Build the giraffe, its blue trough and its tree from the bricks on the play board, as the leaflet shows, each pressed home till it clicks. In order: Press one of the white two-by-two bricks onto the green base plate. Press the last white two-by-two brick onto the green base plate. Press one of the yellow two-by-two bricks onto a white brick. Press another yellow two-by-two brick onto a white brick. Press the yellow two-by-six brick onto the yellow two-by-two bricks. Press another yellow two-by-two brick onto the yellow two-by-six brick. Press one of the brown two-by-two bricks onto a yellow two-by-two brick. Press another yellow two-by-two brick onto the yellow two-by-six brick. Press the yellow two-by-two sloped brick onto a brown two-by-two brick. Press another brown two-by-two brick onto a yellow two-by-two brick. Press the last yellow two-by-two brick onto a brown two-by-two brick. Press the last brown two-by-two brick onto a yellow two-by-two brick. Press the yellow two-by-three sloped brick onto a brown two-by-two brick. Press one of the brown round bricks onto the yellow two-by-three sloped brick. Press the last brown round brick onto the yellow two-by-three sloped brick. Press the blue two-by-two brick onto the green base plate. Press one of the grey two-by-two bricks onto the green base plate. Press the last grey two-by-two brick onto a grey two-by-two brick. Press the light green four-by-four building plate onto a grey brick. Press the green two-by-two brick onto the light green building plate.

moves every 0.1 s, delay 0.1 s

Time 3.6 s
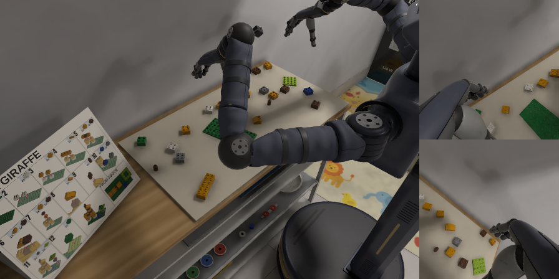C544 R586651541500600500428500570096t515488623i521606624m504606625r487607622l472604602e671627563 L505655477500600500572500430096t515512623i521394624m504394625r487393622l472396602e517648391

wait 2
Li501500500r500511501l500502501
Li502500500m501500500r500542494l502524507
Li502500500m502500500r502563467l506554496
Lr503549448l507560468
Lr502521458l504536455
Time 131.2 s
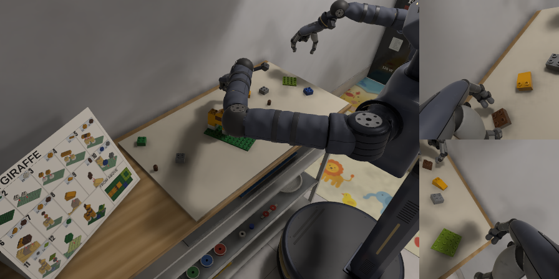C544 R608691590500600500406500533060t515509624i523584625m506584625r490540566l478539559e707646560 L524709529501600500537500407044t515483624i524424625m507424625r490460566l479461559e520656427

R501504502 L500500500
R500501500500500500500
hold
hold
hold
R500499500 L500509500500504501500
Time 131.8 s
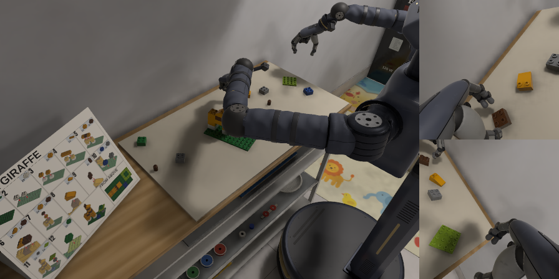C544 R608692591500600500406500533060t515509624i523584625m506584625r490540566l478539559e708646560 L524709530501600500537500407044t515483624i524424625m507424625r490460566l479461559e520656427

L501518500500507501500e500505498
L501520500
L499515500
L500510499t500494500i500503500m500503500r500500499
L500505499t500497500i500504500r499500500
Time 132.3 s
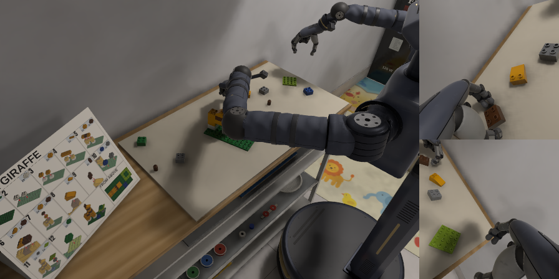C544 R608692591500600501406500533060t515509624i523584625m506584625r490540566l478539559e708647560 L524718530500600500531500405042t515482624i524425625m507424625r490460566l479461559e521659427

L500502500t500496500i500505500m500505500r499500500
L500501500t500496500i500505500m500505500r500500501
Li500505500m500505500r501500500
Lt500496500i500505500m500505500
Lt500496500i500505500m500505500
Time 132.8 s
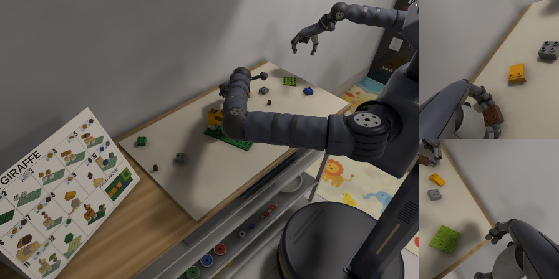C544 R608692591500600501406500533060t515509624i523584625m506584625r490540566l478539559e708647560 L524718530500600500531500405030t515477624i524432626m507432625r490460566l479461559e521659427

Lt500499500i500501500m499500500
Lt501489497i499505498m499504498r500500499l500500499
Lt502478494i498510497m499509496r500500497l500500497
Lt503472491i498514496m500513495l501500497
Li498514496r500500497
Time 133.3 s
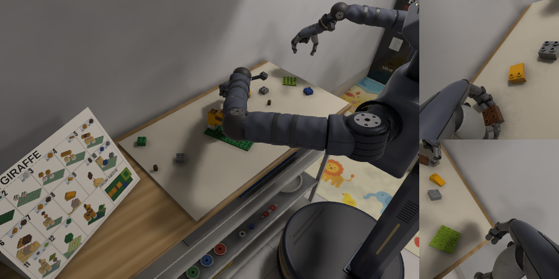C544 R608692591500600500406500533060t515509624i523584625m506584625r490540566l478539559e708647560 L524718530500600500531500405026t515474624i524433625m506433625r491460564l479461557e521659427

Lt502473491i498515495m500513495r499500497l501499498
L500498500l500500498
L500489498r500500497l500500498
L499476495500498500500l500500498
L497463482500491500500r500499497l500499498
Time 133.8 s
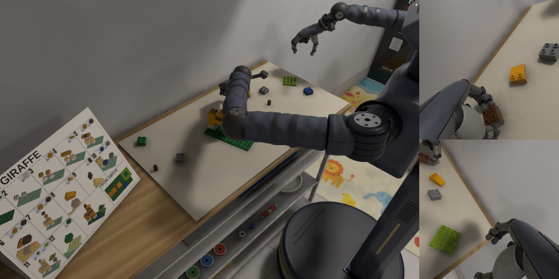C544 R608692591500600500406500533060t515509624i523584625m506584625r490540566l478539559e708647560 L524714529500600500532500405026t515474624i523434625m507433625r490460560l479460554e520657426

L495455468500484500500
Re500500499 L493454456500480500500e492475465
L492456451500477500500r500499498l500499498e494475464
L491460448500474500500e496478463
L492464446499474499500
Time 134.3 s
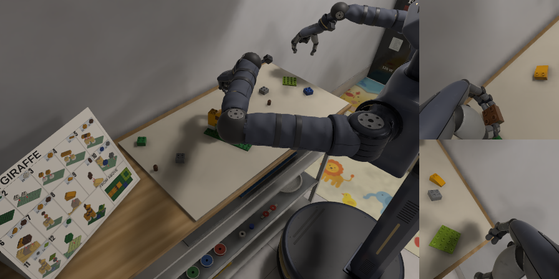C544 R608692591500600500406500533060t515509624i523584625m506584625r490540566l478539559e708646560 L520690506499600501565501424026t515474624i523434625m507433625r490459556l478459551e516645408

L492473449499476499500r499498499
L493483456499478500500
L495498470499485500500
L497509484499492500500
L499509493
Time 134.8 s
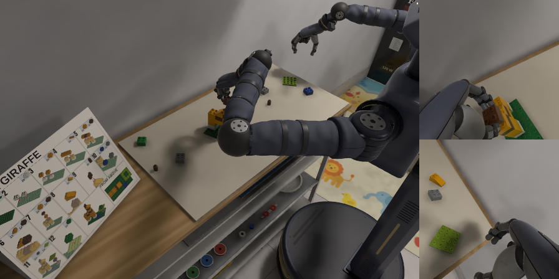C544 R608692591500600500406500533060t515509624i523584625m506584625r490540566l478539559e708646560 L518684486500600501586501449026t515474624i523434625m507433625r490457556l478458551e517643395

hold
hold
hold
L501503500500498499500
L501506500500496499500
L500506500
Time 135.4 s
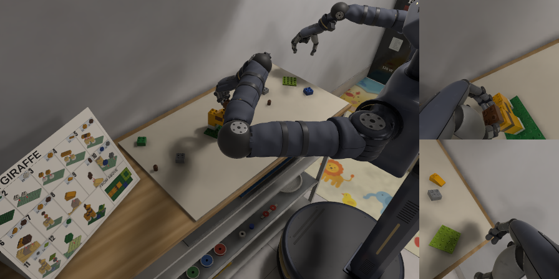C544 R608692591500600501406500533060t515509624i523584625m506584625r490540566l478539559e708646560 L518685486500600500587500450026t515474624i523434625m507433625r490457556l478458551e517643395

L499504500
L500503499
L501502498
L502501500
L502502501
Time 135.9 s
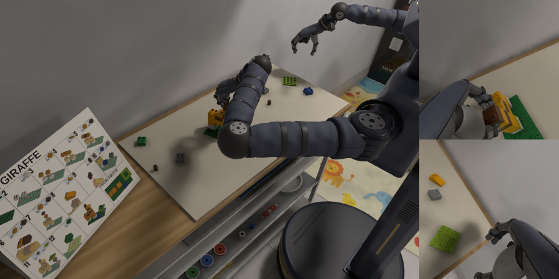C544 R608692591500600501406500533060t515509624i523584625m506584625r490540566l478539559e708646560 L518687486500600500588500453026t515474624i524434625m507433625r490457556l478458551e517644396

L501504501
L500506500
L500509500t504472491
L500511500
hold
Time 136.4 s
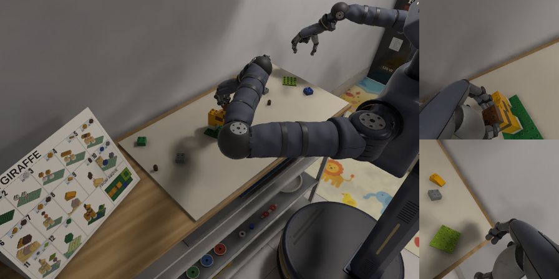C544 R608692591500600501406499533060t515509624i523584625m506584625r490540566l478539559e708646560 L518688486500600501588500453026t514474624i523434625m507433624r489457556l478458551e517645396

hold
hold
L500504500t502486496i499507498m499507498
L500501500t500499500i500500501m500501500e500495499
L500500500t500502500i500499500m500499500e500497500
L500498500t500502500i500497500m500497500e500498500
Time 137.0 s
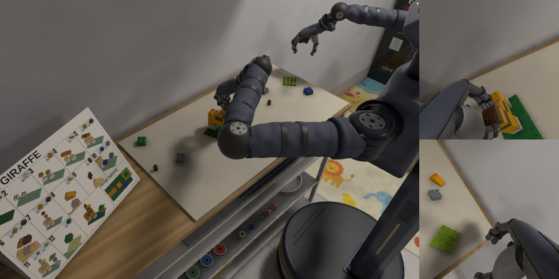C544 R608692591500600500406500533060t515509624i523584625m506584625r490540566l478539559e708647560 L518688486500600500588500453028t514476624i523433626m506433625r490457556l478458551e517644396

L500490500t500503500i500496500m500496500
L501482502t500507500i500493500m500493500r500501502l500501501
L506482514500498501500t501505500i500494500r501504503l501502505
L511488528500496500500i500496500r500501505l500501504
L516499543500494500500i500498500r500501504l501502504
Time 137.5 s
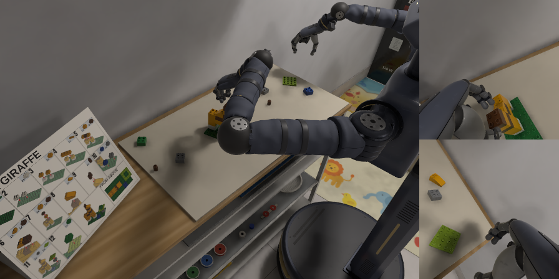C544 R608692591500600501406500533060t515509624i523584625m506584625r490540566l478539559e708646560 L519682488500600500589500454042t514482624i524426625m507425625r490459557l478460552e517641399

L520509552500493500500r500499505l501501504e507497562
L522517556500492500500l501500504
L522519556500492501500r500500503
L522523554500492501500r500500502
L522525553501492500500l500500501
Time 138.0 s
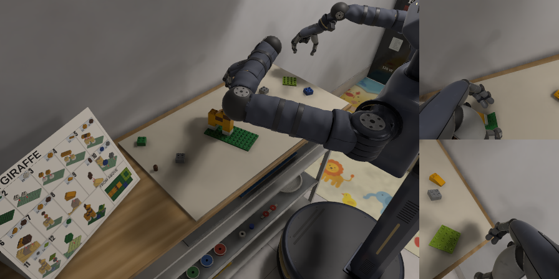C544 R608692591500600501406500533060t515509624i523584625m506584625r490540566l478539559e708647560 L530688518500600499594500467044t515483624i524424625m507424625r490459565l479461559e524643438

L521528552501493500500r500501501e531513553
L519530550501493500500e535512550
L516529542501494501500
L512527532501495501500
L507523519
